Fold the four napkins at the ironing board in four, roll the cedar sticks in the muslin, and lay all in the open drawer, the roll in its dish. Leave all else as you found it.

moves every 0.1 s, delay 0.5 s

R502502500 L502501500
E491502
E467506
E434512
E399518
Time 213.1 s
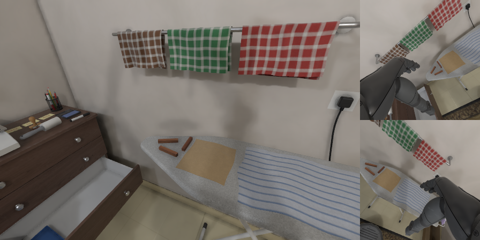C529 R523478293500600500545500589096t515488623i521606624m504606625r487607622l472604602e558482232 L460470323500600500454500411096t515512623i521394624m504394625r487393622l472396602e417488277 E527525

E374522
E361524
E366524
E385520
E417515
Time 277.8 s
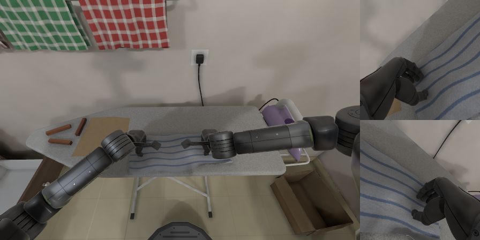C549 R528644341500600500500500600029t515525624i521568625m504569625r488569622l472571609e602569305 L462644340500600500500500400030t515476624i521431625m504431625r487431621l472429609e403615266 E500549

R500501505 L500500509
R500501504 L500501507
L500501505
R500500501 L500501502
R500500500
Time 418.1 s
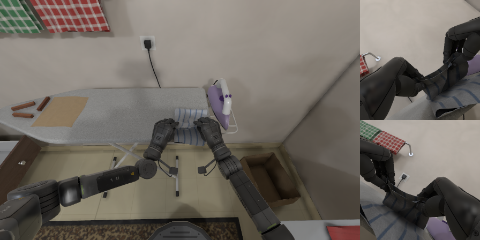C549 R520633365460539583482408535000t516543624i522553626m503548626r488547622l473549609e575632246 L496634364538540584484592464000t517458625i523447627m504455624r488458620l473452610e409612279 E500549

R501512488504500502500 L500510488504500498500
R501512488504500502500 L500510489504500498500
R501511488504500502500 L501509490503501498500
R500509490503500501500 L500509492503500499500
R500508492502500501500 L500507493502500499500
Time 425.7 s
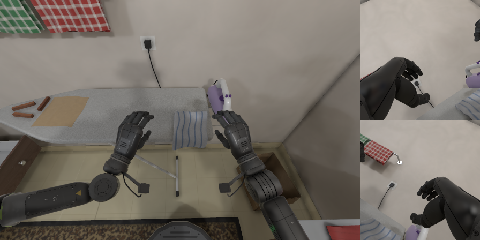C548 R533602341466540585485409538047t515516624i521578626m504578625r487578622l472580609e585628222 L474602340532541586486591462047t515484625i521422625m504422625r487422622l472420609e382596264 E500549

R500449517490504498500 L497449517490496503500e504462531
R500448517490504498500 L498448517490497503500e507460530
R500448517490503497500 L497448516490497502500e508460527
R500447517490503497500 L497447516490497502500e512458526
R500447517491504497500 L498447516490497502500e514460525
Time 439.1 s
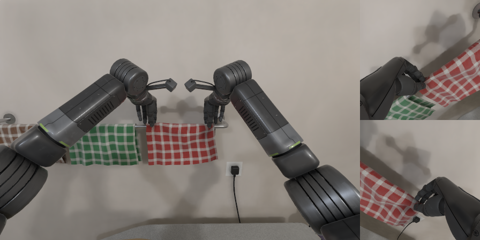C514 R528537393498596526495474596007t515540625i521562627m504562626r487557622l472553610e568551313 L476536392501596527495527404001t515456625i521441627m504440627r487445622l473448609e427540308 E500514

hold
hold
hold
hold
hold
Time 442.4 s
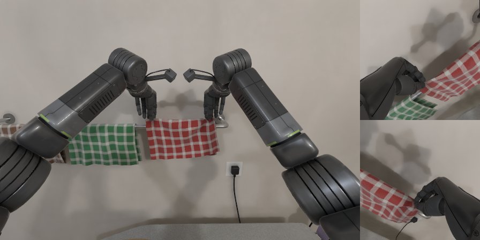C514 R528530392499597525495475597000t515546624i522558626m504558625r487555621l472554610e565545312 L476530391501597525494525403000t515454625i521442626m504444625r487447621l473448609e430536307 E500514

Rt502517492r500499500 Lt503478491i498516494m500507497l500501500
Rt503518492i499487495m500496498r500498499 Lt503477490i498516494
Rt503519491i499486495 Lt504476490m501507497
Rt503520490i499486494 L499501498t505475489i499517493m501508496
Rt503521490m501496498 Lt505474488i499518493r501501500
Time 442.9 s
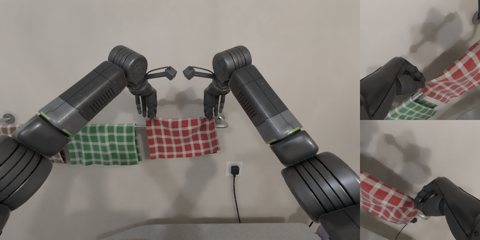C514 R528529392499597525495475597000t515546623i521558626m504557625r487554621l472554610e564544312 L476529391501597525494525403000t514454625i522443626m504445626r487449620l473450609e431535307 E500514

Rt503522489i498486494 Lt505473488
Rt504522489i498486494m501495498 L500500497t505472487m501509496
Rt504523488i498485494 Lt505472487i496516493
Rt504524487i498484493m500494497 L500500498t506477488m501510496
Rt504525487r501499500 Lt505476487i495514493
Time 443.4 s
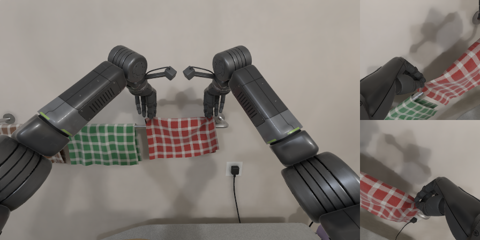C514 R528529392499597525495475597000t514547623i522556626m503557624r487552620l472554610e564544312 L476529391501597525494525403000t513453624i521444626m504445626r487450620l473451609e431535307 E500514

Rt505526486i498483493m501493497 Lt505476486m500511495r500501500
Rt505527485m501493497 Lt505475486i494515493
Rt505528484i499482492r500499500 Lt506474485m501512494
Ri498482492 Li495515492r500501499
Rt505528484i497483492m501492497 Lt505478486i495513493
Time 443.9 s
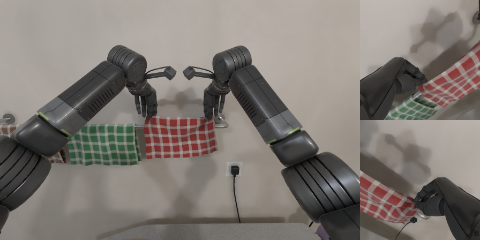C514 R528529392499597525495475597000t514548623i522556625m504557624r487552620l472554610e564544312 L476529391501597525494525403000t514445622i525450625m504444626r488451620l473451609e430535307 E500514

Rm501490496r500499500 Li495514493m501510495
Rt506523485m501489495 Lt506478486i497515493
Rt507523485i499485492r500498499 Lt506478485i497516492
Rt507524484i499484492m501488494 Lt506477484i496517491m501511494
Rt508524484
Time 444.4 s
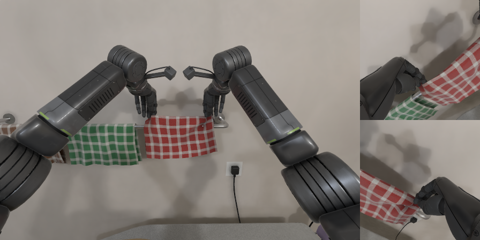C514 R528529392499597525495475597000t514555620i523551624m504559625r488550620l472554610e564544312 L476529391501597525494525403000t514439619i523453624m504447625r488452620l473451609e430535307 E500514

Lt502519506i499496501m501500500r499495502l500497500
Li499496502m502499501
hold
Lt504492495i499511494m501506497r500501500
Lt502498500i500507495m501504498r500501500
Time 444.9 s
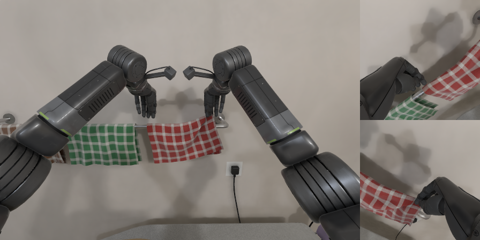C514 R528529392499597525495475597000t512556619i520550623m503561626r488548619l472554610e564544312 L476529391501597525494525403000t513437618i522453624m502448625r488452619l473451609e430535307 E500514

Lt501506504i500501497m501501499
Lt499514507i499493501m501499501r500499500
Li500494501
hold
Lt498516505i501496501m500499500r500499501
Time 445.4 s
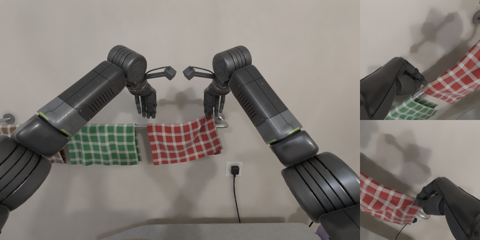C514 R528529392499597525495475597000t512556619i521549623m503561626r488548619l472554610e564544312 L476529391501597525494525403000t514440618i523455623m503449625r487449621l473448609e430535307 E500514

Lt497515505i501497502
Li502497502
Lr500501500
Lt496515505i502497502m500499501
Lt496515504i502497502
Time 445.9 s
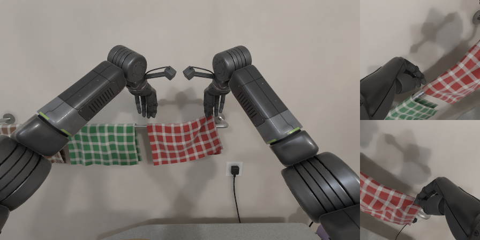C514 R528529392499597525495475597000t512556619i521549623m503561626r488548619l472554610e564544312 L476529391501597525494525403000t514440620i523452622m504448626r488448621l473448609e430535307 E500514

Lt495516504
Li502496502m499498501
Lt495511503i501499500m499499500r500501500
Li501499500
Lm500498501
Li501499501
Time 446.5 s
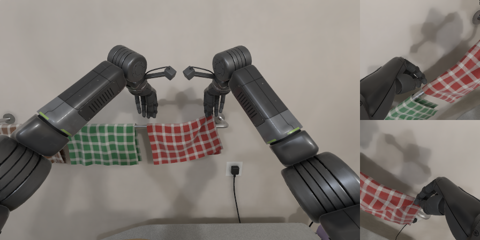C514 R528529392499597525495475597000t512556619i521549623m503561626r488548619l472554610e564544312 L476529391501597525494525403000t515442620i525451624m503449626r487448622l473448609e430535307 E500514

Lt495512503i501497501m500495501r500498500l499497500
Lt495522505i502489502m499488502r500491500l499492501
Lt496528505i501477502m498479503r500480501l499479501
Lt496531504i501477501m499481502r500477500l499480500
Lt499522500i499484499m501487499r500484500l501485499
Lt501513499i498493499m501491499r500495499l501492499
Lt502506500i498497500m501495499r500498500
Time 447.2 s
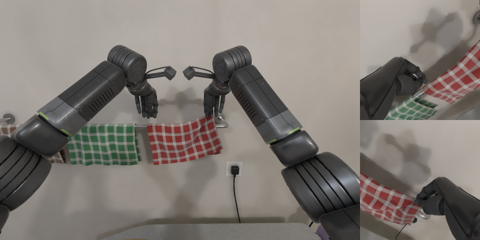C514 R528529392499597525495475597000t512556619i521549623m503561626r488548619l472554610e564544312 L476529391501597525494525403000t515445620i526450624m503450625r487448622l472446609e430535307 E500514

Lt502502500i497499500
Lt502500500m501500499
Li497501500
hold
Lt501500500
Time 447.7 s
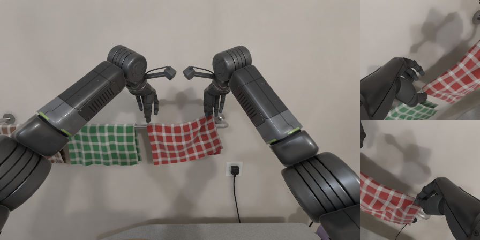C514 R528529392499597525495475597000t512556619i521549623m503561626r488548619l472554610e564544312 L476529391501597525494525403041t511481624i526425625m503426626r487426622l473423609e430535307 E500514

Lt501500500
hold
Lt501500500i499500500
Lt501500500
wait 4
L500504498
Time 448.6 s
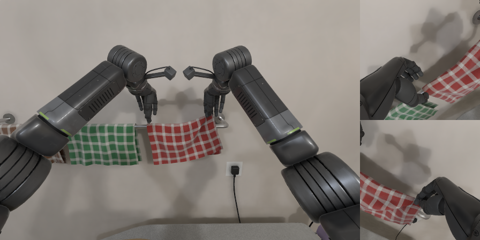C514 R528529392499597525495475597000t512556619i521549623m503561626r488548619l472554610e564544312 L476529391501597525494525403042t514482624i521425625m504425625r487425622l473422609e430535307 E500514

L501507499
L501511500
L501513500
L501516500
L501517501501499500500
L501516501
L501515500e496504500
L501512499
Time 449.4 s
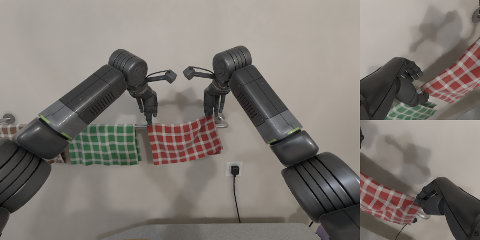C514 R528529392499597525495475597000t512556619i521549623m503561626r488548619l472554610e564544312 L476532392501597525494525403042t515482624i521425625m504425625r487425622l473422609e430536308 E500514

L501509499
hold
hold
hold
Lt500497500i500502500m500503500r500504500l500502500
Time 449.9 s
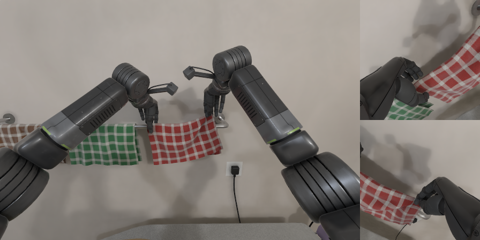C514 R528529392499597525495475597000t512556619i521549623m503561626r488548619l472554610e564544312 L477540392501597526495526403042t515482624i521425625m504425625r487425622l473422609e427541308 E500514

Lt500495500i500504500m500505500r500506500l500504500
Lm500505500
Lt500495500i500504500m500505500r500506500l500504500
Lt500496500i500504500m500505500r500506500l500504500
Lt500496500m500505500r500506500l500504500
Lt500496500i500504500m500505500r500506500l500505500
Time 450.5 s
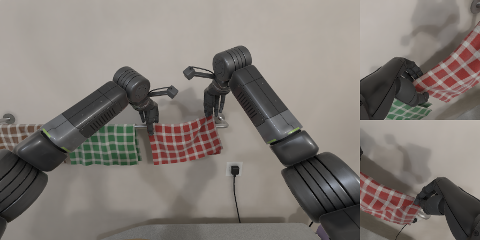C514 R528529392499597525495475597000t512556619i521549623m503561626r488548619l472554610e564544312 L477541393501597526495526403040t515480624i521426625m504426625r487427622l473423609e426542308 E500514

Lt500495500i500504500m500505500r500506500l500505500
Lt500495500m500506500r500501499l500505500
L500501498t500495500i500504501m500506500l500505500
Lt500495500i500504500m500507499l500506500
Lt500495500i500505500m501508499l500506500
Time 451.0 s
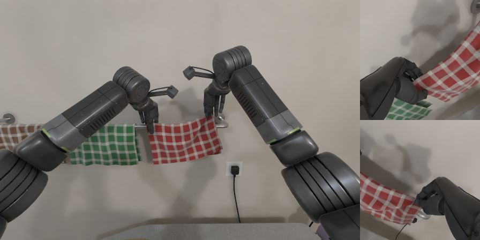C514 R528529392499597525495475597000t512556619i521549623m503561626r488548619l472554610e564544312 L477541393501597526495526403026t515474624i521432625m504434625r487436622l473430609e426542308 E500514

Lt500495500i500507500m501508499l500506500
Lt500495500m501504499l500506500
Lt500495500i500508499m500502498l500500499
Lt500495500i500505499l500499499
Lt500493499
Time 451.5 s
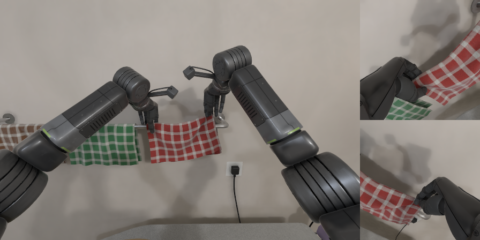C514 R528529392499597525495475597000t512556619i521549623m503561626r488548619l472554610e564544311 L477541393501597526495526403014t515467625i521436626m503439627r487437621l473438610e426542308 E500514

Lt500491499
Lt500494498i499508498m500504498
Lt501491497i499511497m500505498
Lt501489496i499512497m500506498
hold
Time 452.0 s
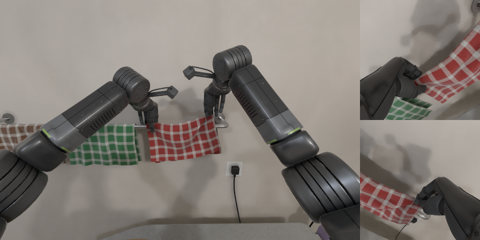C514 R528529392499597525495475597000t512556619i521549623m503561626r488548619l472554610e564544311 L477541393501597525495525403009t515463625i522438627m504440627r487437621l473440609e426542308 E500514

hold
hold
hold
hold
hold
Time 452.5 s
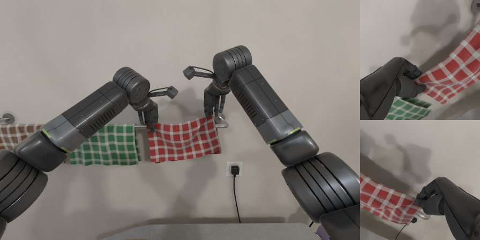C514 R528529392499597525495475597000t512556619i521549623m503561626r488548619l472554610e564544311 L477541393501597525495525403008t515461625i522438627m504440627r487437621l472439609e426542308 E500514

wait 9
L501498496
hold
L501497496
L501495496
L501494495
L501493495
L501492495
L501490494
L501489494
L501489494m501506497
L501489494
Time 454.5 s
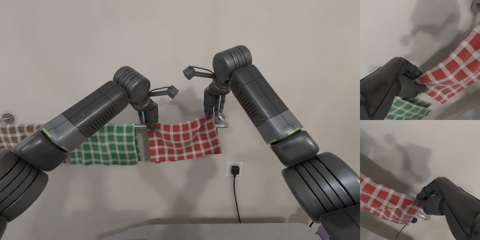C514 R528529392499597525495475597000t512556619i521549623m503561626r488548619l472554610e564544311 L477541392501597525495525403008t515461625i522437627m503440627r487437621l472439609e426542308 E500514

L501488494
L501488494
L501489494
L502492494
L502495495501501500500
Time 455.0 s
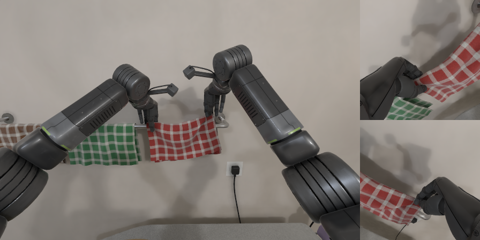C514 R528529391499597525495475597000t512556619i521549623m503561626r488548619l472554610e565544310 L477540392501597525495525403012t515463626i522436628m504438628r487437621l472440609e427541307 E500514

L501501498
L500501500
hold
L500500499
hold
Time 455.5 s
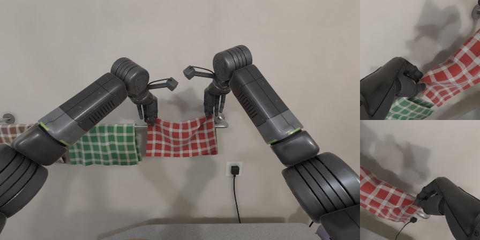C514 R528529392499597526495474597000t512556619i521549623m503561626r488548619l472554610e564544312 L477535392501596526495526404002t516457624i521441627m504441626r487437621l472440609e427539308 E500514

hold
L500500498
hold
hold
hold
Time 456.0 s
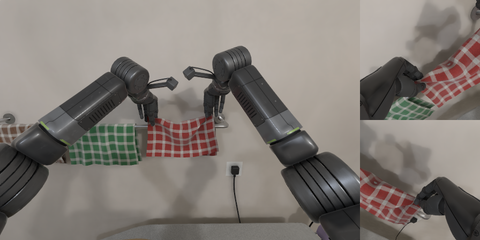C514 R528529392499597525495475597000t512556619i521549623m503561626r488548619l472554610e564544312 L477535392501596526495526404000t516457624i521443626m504443625r487437621l472440609e428539308 E500514

hold
hold
hold
hold
hold
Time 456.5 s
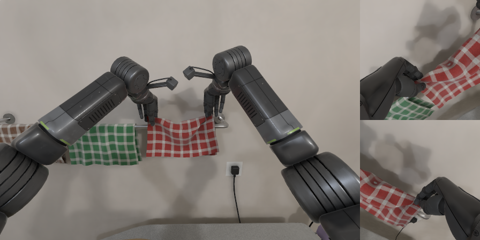C514 R528529392499597525495475597000t512556619i521549623m503561626r488548619l472554610e564544312 L477535392501596526495526404000t516457624i521443626m504443625r487437621l472440609e428539308 E500514

hold
hold
L500500498
L500499498
L500498498
L500498498
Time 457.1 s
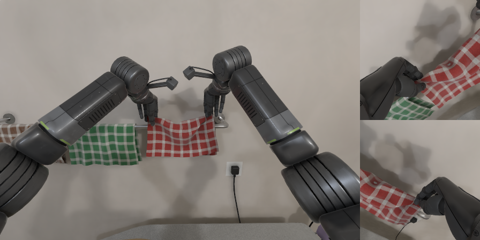C514 R528529392499597525495475597000t512556619i521549623m503561626r488548619l472554610e564544312 L477535392501596526495526404000t516457624i521443626m504443625r487437621l472440609e428539308 E500514

L500497498
L500497498
L500496498
L500497498
L500496498500499500500
L499497498
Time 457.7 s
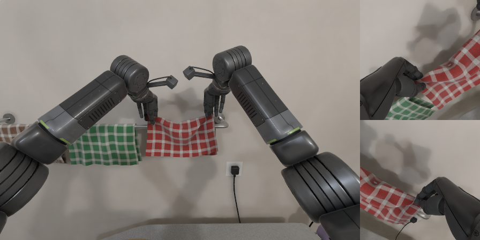C514 R528529392499597525495475597000t512556619i521549623m503561626r488548619l472554610e564544312 L477534392501596526495526404000t516457624i521443626m504443625r487437621l472440609e428538308 E500514

L499497498
L500497498
L500497498
L500497498
L500498498
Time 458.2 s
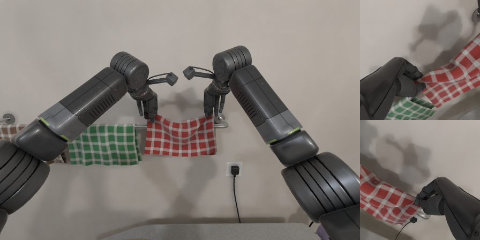C514 R528529392499597525495475597000t512556619i521549623m503561626r488548619l472554610e564544312 L477532391501597526495526404000t516457624i521443626m504443625r487437621l472440609e429537308 E500514

hold
hold
hold
hold
hold
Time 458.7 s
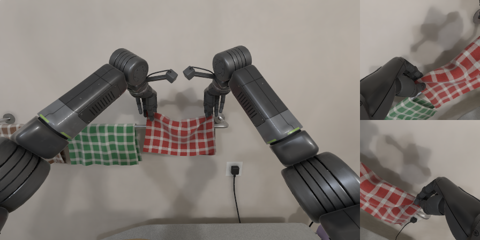C514 R528529392499597525495475597000t512556619i521549623m503561626r488548619l472554610e564544312 L476530391501597526495526404000t516457624i521443626m504443625r487437621l472440609e430536307 E500514

hold
R501495496 L499496496
R502489493501500500500 L499491494501500500500
R502483489503499500500 L498485490502500499500
R502480485504499501500 L498483486503500499500
R502483481504499501500 L498485482503500500500
R502489478503500500500 L499491479503500500500
R502497476503500500500e517502498 L499497475503500500500
R501501472503500500500e520502498 L499501472502500500500
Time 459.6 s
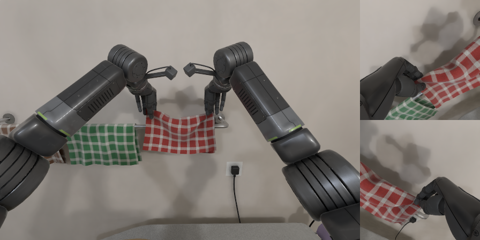C514 R528526391499597526495474596000t512556619i521549623m503561626r488548619l472554610e564543311 L476528390501596527495527404000t516457624i521443626m504443625r487437621l472440609e430535307 E500514

R501503469502500500500e520504497 L500503470502501500500
R500503466502500500500 L501503467502501500500
R500503466502500500500 L500504467502500500500e483501494
R499504467 L500504467502500500500e484499493
R500504470501500501500e512501497 L500506470
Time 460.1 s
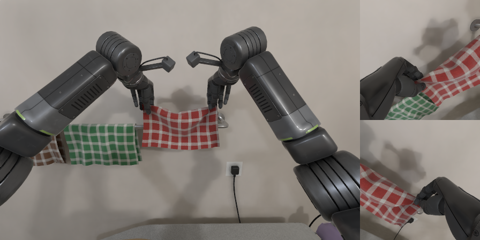C514 R529520382498595533495467594000t512556619i521549623m503561626r488548619l472554610e569543311 L475522381502595532496532405000t516457624i521443626m504443625r487437621l472440609e424534305 E500514

R500506472501500500500e515498495 L500507473501500500500
R501508474500500500500e518494493 L500509475500500500500
R501512476e517494493 L501512476499500500500
R501517477498500500500e520493491 L501517477497500500500
R500521477497500500500e521494490 L501521477
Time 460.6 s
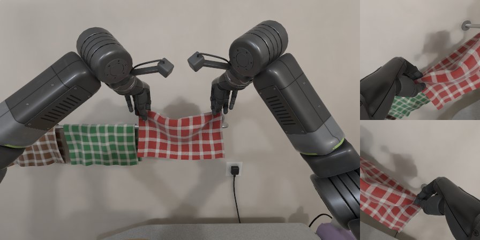C514 R529521366498593536495464593000t512556619i521549623m503561626r488548619l472554610e578547310 L475524366502593536495536407000t516457624i521443626m504443625r487437621l472440609e414536303 E500514

R500525478497500500500e522494489 L500526478498500500500
R500527480e522495488 L500527479498500500500
R500528482498500500500e522494487 L500528482497500500500e489504495
R500530484497500500500e520494487 L500530484e488502493
R500529486e517496489 L500529486498500500500e490504495
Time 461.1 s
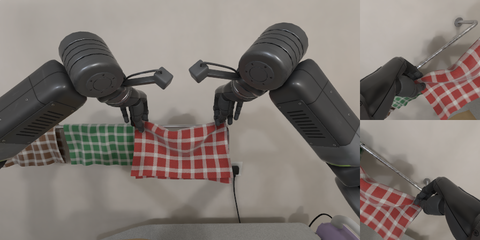C514 R529527354498593536495464593000t512556619i521549623m503561626r488548619l472554610e587546307 L476530354502594535495535407000t516457624i521443626m504443625r487437621l472440609e409538301 E500514

R500528489498499500500e512502493 L500528489497500501500e494509499
R500528492497499500500 L500527493496500501500e496511501
R500528495495500500500 L500528495496500500500e497512501
R500527496495500500500 L500527495496500500500e496510500
R500527496495500499500 L500528495495500500500
